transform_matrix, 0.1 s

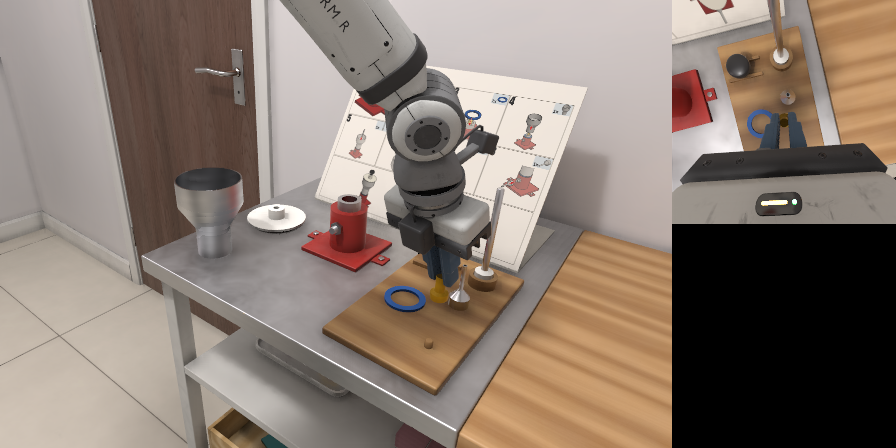R 720 55 926, 31 18 -93, 48 -88 0, 12. Camera 455 -395 1241, 24 86 -45, 97 -25 3
matrix: 0.818 0.482 0.315 0.720 0.449 -0.876 0.176 0.055 0.361 -0.003 -0.933 0.926; gripper: 0.012

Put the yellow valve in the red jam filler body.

matrix: 0.789 0.535 0.303 0.711 0.498 -0.845 0.195 0.088 0.360 -0.003 -0.933 0.957; gripper: 0.000
